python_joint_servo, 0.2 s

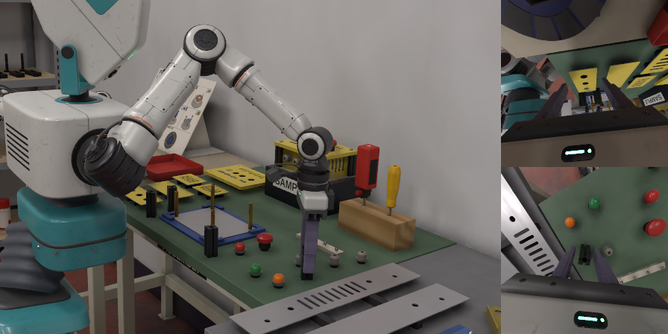R joints 135 -14 139 107 47 53 154, 417 -384 38, 0 0 -100, 53 85 0, 46. L joints 100 101 -102 117 131 -76 -78, 314 303 56, 3 -70 -71, 100 4 0, 85. Torso joints 287. Base. Camera -399 -1337 598, 55 79 -27, 83 -56 3
right.servo_j([2.359, -0.240, 2.423, 1.861, 0.828, 0.931, 2.681])
right.gripper.move(0.046)
left.servo_j([1.741, 1.758, -1.789, 2.036, 2.281, -1.322, -1.361])
left.gripper.move(0.085)
torso.move(0.287)
base.move(0.000, 0.000, 0.000)

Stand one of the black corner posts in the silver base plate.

right.servo_j([2.353, -0.239, 2.426, 1.865, 0.835, 0.922, 2.676])
